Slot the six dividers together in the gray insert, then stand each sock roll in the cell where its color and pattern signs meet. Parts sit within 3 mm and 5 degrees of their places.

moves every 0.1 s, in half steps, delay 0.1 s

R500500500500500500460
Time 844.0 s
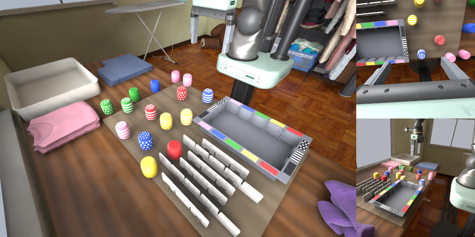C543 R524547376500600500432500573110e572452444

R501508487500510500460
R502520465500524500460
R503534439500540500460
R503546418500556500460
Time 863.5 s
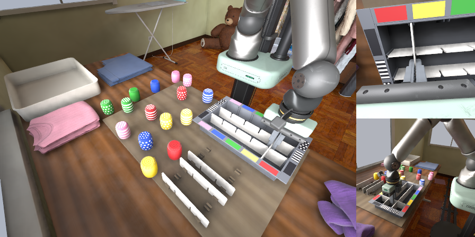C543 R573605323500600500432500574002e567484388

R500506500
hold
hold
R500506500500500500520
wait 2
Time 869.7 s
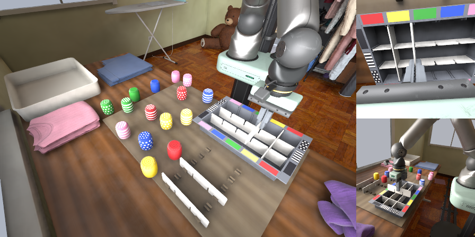C543 R563592334500600500432500573002e564472401

R499516498501502502500
R499532498
R499538498
R500536500
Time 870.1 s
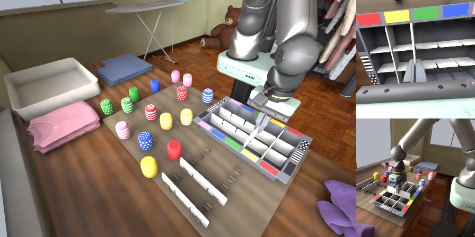C543 R563596333499600500432499574002e564474399

R500538500
R500538500
R500532500
R500524500
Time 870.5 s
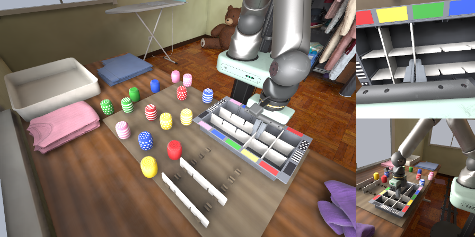C543 R563604334500600500432499574002e564479394

R500514500
hold
hold
R500506500500500500520
hold
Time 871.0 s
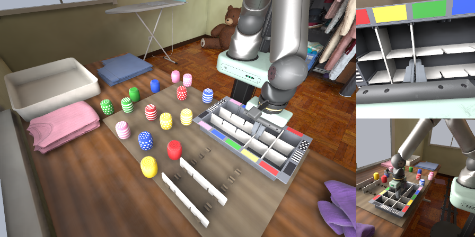C543 R563605333500600500432500574002e563479394

hold
hold
R500486500
R500462500
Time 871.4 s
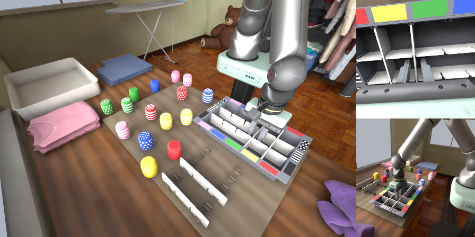C543 R563606334500600500432500574022e563479394

R490442491500510500500
R469434475500530500500
R451450461500548500500
R438478451500560500500
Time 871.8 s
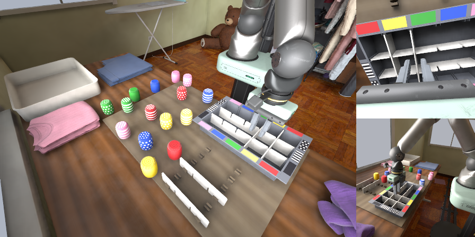C543 R559593330500600500445500583022e564475397

R432498445500566500500
R429502443500568500500
R429500443500568500500
R429500443498566501500
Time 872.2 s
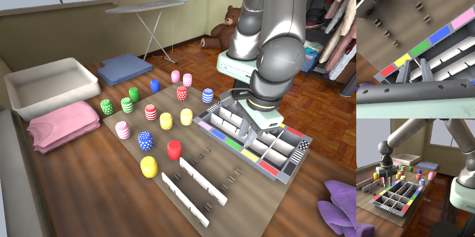C543 R546592319500600501486499599022e562482391

R429500443498566501500
R432500445500568500500
R432504445500566500500
R432506445499564503500
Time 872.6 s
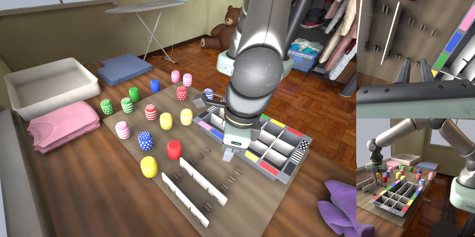C543 R530592307500600501538499593022e558494383

R442510454499556503500
R460520468498538501500
R478520483498520501500
hold
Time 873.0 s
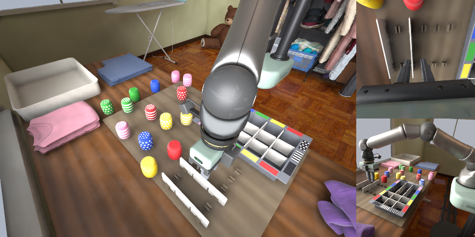C543 R517595296500600501573500569022e553512375

R499500498
R500500500500500500500
hold
R500500500
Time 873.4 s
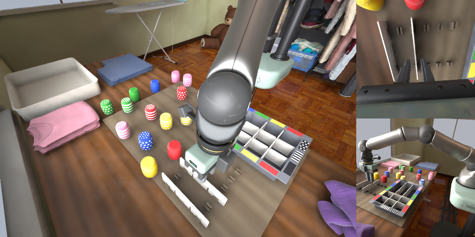C543 R517596296500600500574500568022e553512375

R497506503
R490518508
R489528511
R492536507
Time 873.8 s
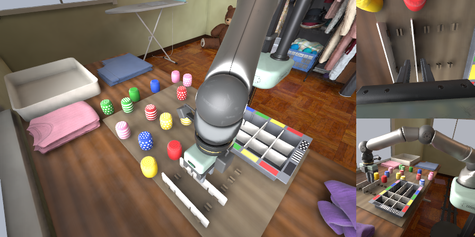C543 R516598297500600500574500568022e553513375

R497534503
R498530501
R500522500
hold
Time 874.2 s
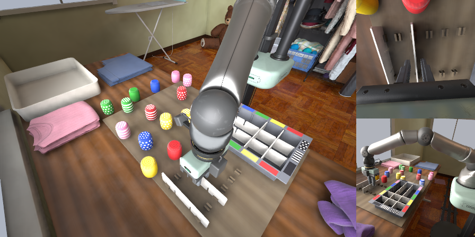C543 R515605298500600500574500568022e552515374

R500502500500500500478
hold
hold
hold
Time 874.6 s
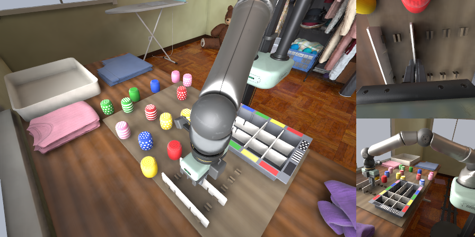C543 R515606298500600500574500568002e552516374

R500486500
R500462500
R503432501500498500500
R504408505500496500500
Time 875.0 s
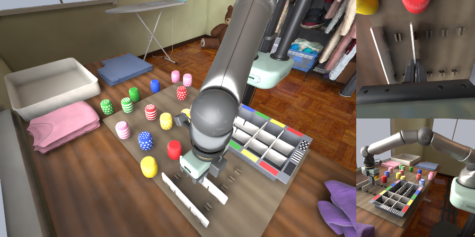C543 R515602298500600500574500568002e552514375

R517414521500480500500
R539448545500456500500e514410544
R556478562500440500500
R558492568500434500500
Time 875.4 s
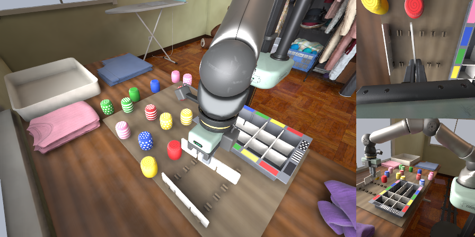C543 R519586303500600500561500579002e555499381

R558498568502434499500
R558500568502434499500
R557502566502434499500
R557500566502434499500
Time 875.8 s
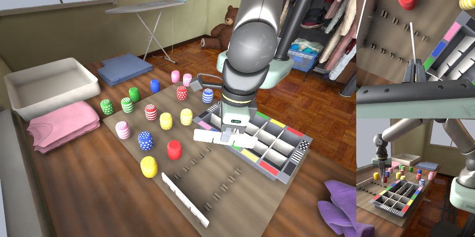C543 R532585318500600499514501599002e559482393

R557500566502436499500
R556500569500436500500
R555504565500436500500
R551510560502440499500
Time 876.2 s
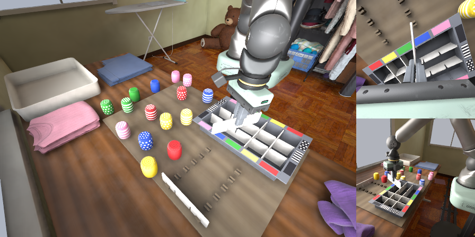C543 R545585333499600499463500593002e561471403

R539522547502454499500
R523532528502474499500
R511530513502488499500
hold
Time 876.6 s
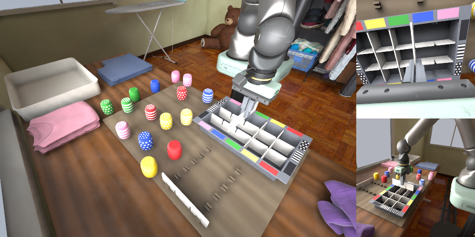C543 R554590343500600500434500575002e562468408

hold
hold
hold
R500516500498500501500
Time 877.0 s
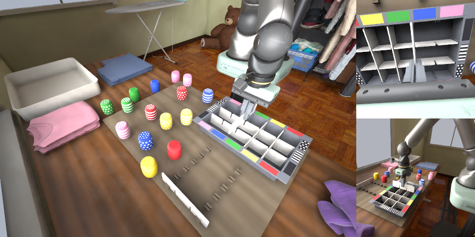C543 R554592344500600500432500574002e562469407

R500532500
R499538498
R499538498
R500538500
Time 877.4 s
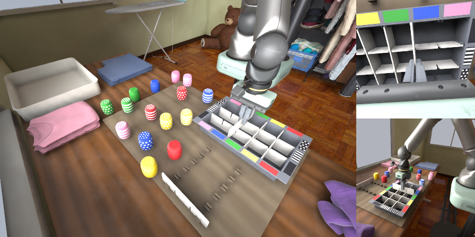C543 R554598344500600499432500574002e561471404

R500538500
R500532500
R500526500
hold
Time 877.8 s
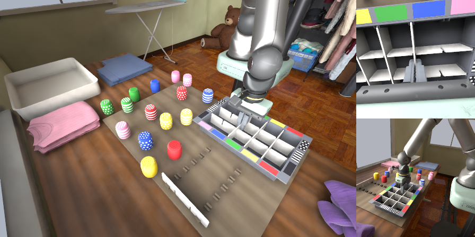C543 R554605344500600500432500574002e560475400

R500506500
hold
hold
R500506500500500500520
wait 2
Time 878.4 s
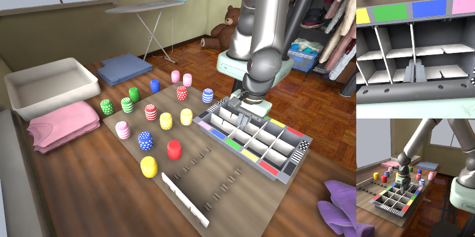C543 R554606344500600499432500574019e560476399

hold
R500486500
R500464500
R493446492501508497500
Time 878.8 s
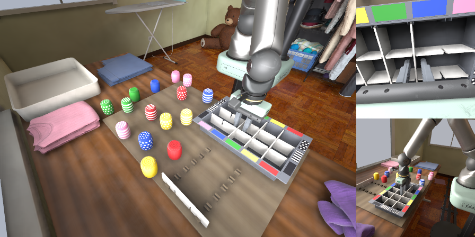C543 R554605344500600499432500574022e560475399

R476434475504520494500
R458446456507536491500e473508502
R445474440510550486500
R437496430510558481500
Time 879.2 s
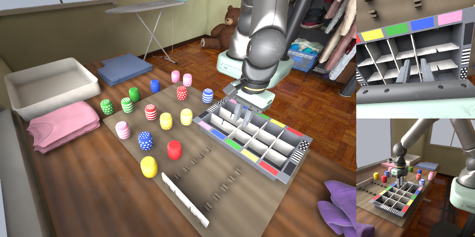C543 R549592338504600502445500583022e558473403

R434500427507560480500
R434500427504560481500
R433500425501560480500
R434500422498558479500
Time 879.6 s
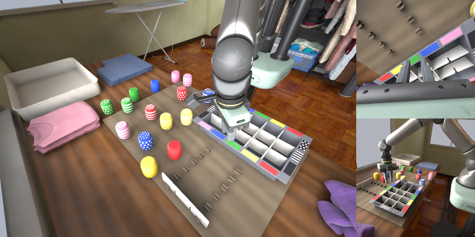C543 R534592322520598503487500599022e548486394

R432498423497558480500
R433498420495560481500
R433498419491560482500
R431500419490560485500
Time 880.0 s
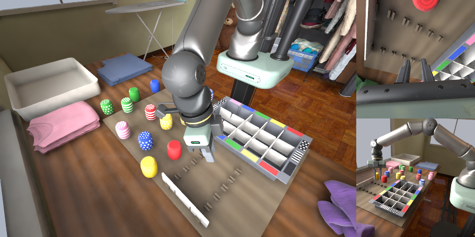C543 R518591303534593487538499592022e536508386

R432502421488558485500
R443510434489548487500
R460520455491532493500
R479518474493516498500
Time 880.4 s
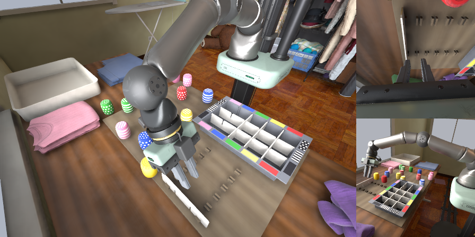C543 R505592289536588468568499573022e531522383

R492508490
R499502498500502500500
hold
hold
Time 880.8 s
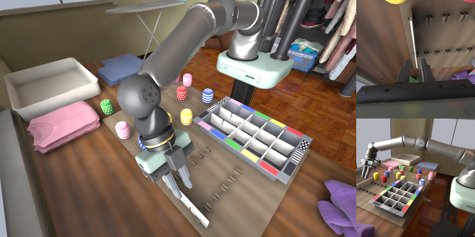C543 R503595286534587463574499567022e531527382

R500520500
R500542500
R500550500
R500540500498500501500
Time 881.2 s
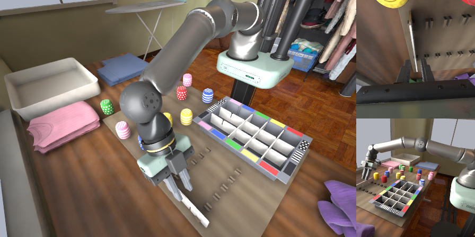C543 R503599286534587464574499568022e530529382

R500524500
R500508500500500500478
hold
hold
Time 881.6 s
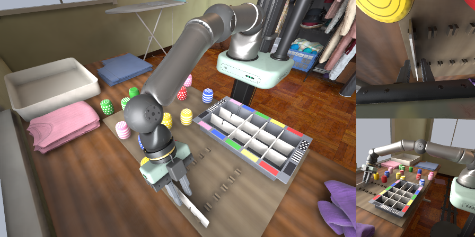C543 R503605286534587463574500568002e530532382

hold
R500496500
R500476500
R500448500
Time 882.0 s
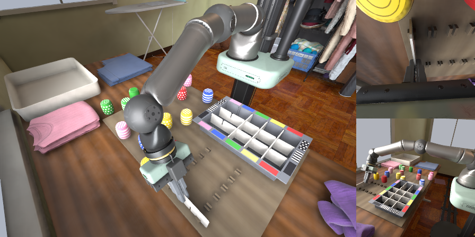C543 R503605286534587463574500568002e530532382

R503416503500496500500
R512402515500490500500
R534428549500468500500
R555466584500444500500
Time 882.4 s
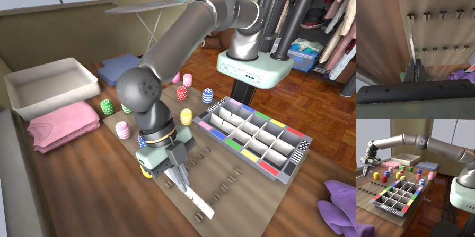C543 R504588287535587464571500570002e531521383

R566490599500434500500
R568498605502432499500
R566502605502432499500
R566502605502432499500e506446534
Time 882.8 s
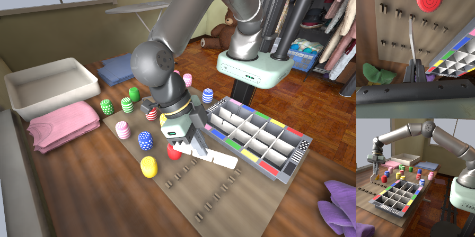C543 R518584307547587483533501595002e532503392

R566500605502430499500
R561500605502430499500
R561500603502432499500
R558502602502432499500
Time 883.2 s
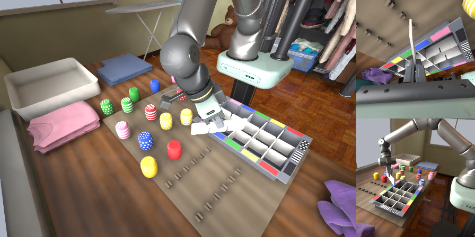C543 R533584334548587512475501597002e536488401

R555508593500438500500
R546518581500446500500
R531528554502464499500
R514534527502482499500
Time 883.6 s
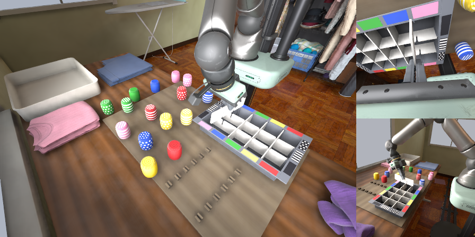C543 R544586351539587530439501579002e540481404

R504524509
R501508502500498500500
hold
hold
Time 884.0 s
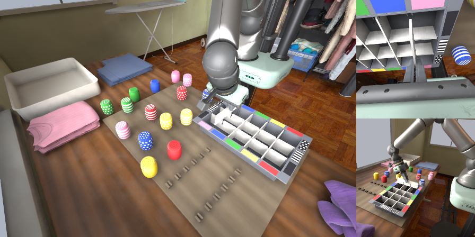C543 R546590355537586534432500573002e540482403

R499516498
R499530498
R499538498
R500538500
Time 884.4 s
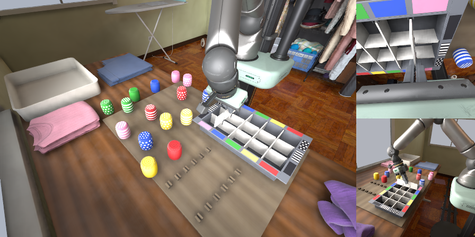C543 R546594354537586534432500573002e539484402

R499538498
R500536500
R500530500
R500524500
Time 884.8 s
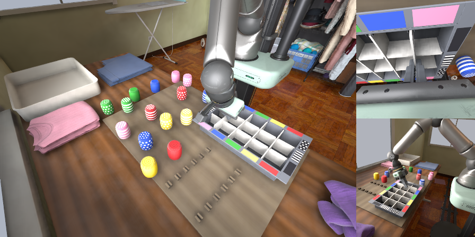C543 R545602354537586534432500574002e537489398

R500514500
hold
hold
R500506500501500502520
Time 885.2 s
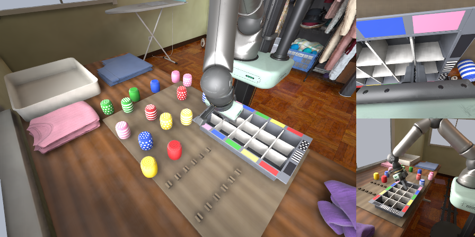C543 R545604355537586534432500573002e537490398

hold
hold
hold
R499486498
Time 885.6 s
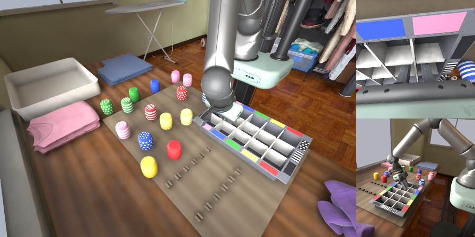C543 R545605355536587534432499573022e537490397

R499462498
R492436501496496501500e508462531
R479414506493488505500
R454426509487474511500
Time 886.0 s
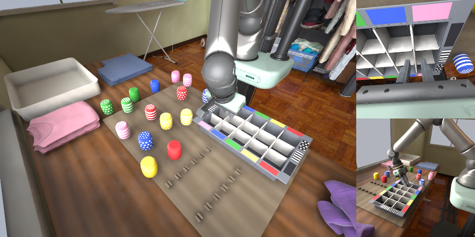C543 R544594355535588533430500572022e539485401

R427466511477456517500
R408494511471446520533
R404502513468444518500
R409506509467446515500
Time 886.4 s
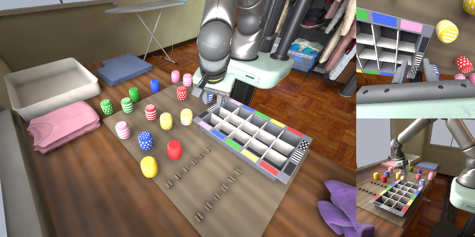C543 R527587357513596524410501544048e541476410

R411508508466448511500
R426514507471456507500
R453524505480470503500
R477524502488484502500
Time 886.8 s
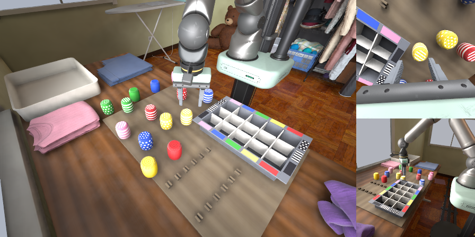C543 R509591359501600502400501507055e535473421

R492512501
hold
hold
hold
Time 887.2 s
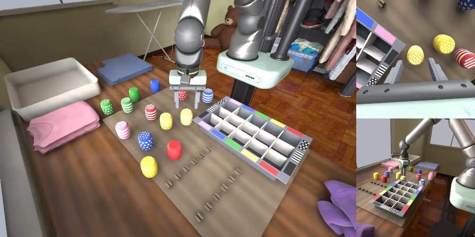C543 R508592359500600500400500505055e534474422

R502516499
R502532499
R500538500500498500500
R500534500
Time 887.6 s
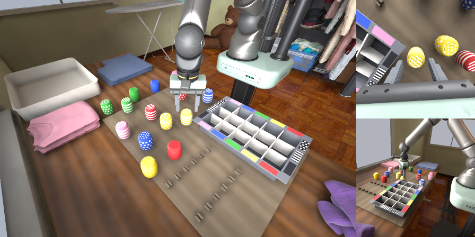C543 R508597359500600500400500504055e533475420

R500520500
R500506500500500500460
R500500500500500500460
R500500500500500500460
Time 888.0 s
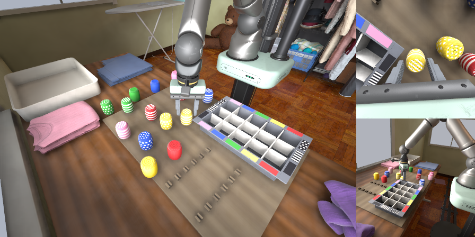C543 R508600359500600500400500504041e531478418

R500500500500500500490
R500496500500500500490
R500476500500500500490
R502450499
R507420497
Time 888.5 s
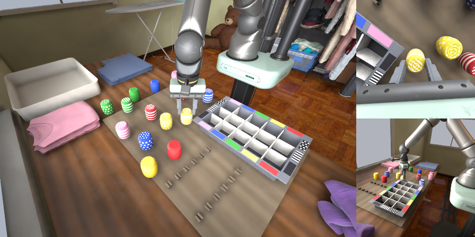C543 R508598359500600500400500504041e532476419

R518406491
R554430473
R588466456e536486486
R602488446
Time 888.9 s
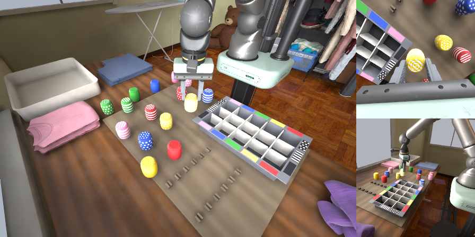C543 R514581356500600499400500504041e540469424

R604496448
R606502447
R606502447
R606500447
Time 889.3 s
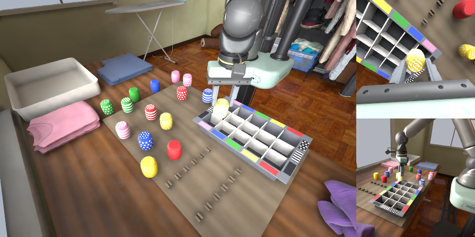C543 R537580344500600500400500504041e548468417

R604500448
R595506451
R581514459
R556524472
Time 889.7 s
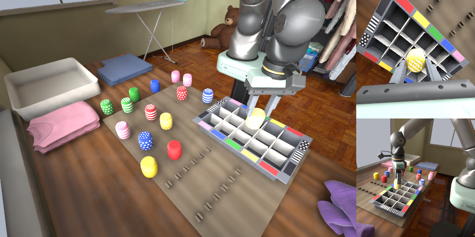C543 R560580333500600500400500504041e556470407

R530530484
R512518493
R504506499
hold
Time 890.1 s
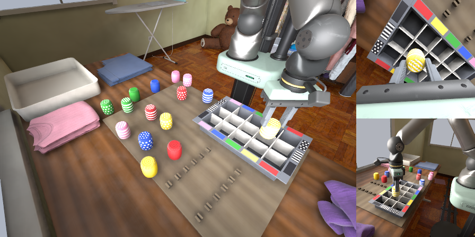C543 R568585329500600500400500504041e559474402

hold
R500520500
R500542500
R500554500
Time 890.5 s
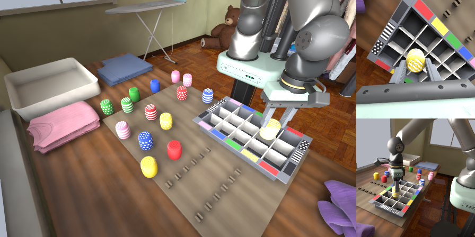C543 R568588329500600500400500504041e558476399

R500554500
R500542500
R500526500
R500512500
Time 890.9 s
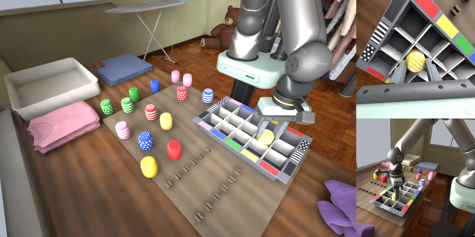C543 R568598329500600500400500504041e558479396

hold
hold
R500502500500500500514
hold
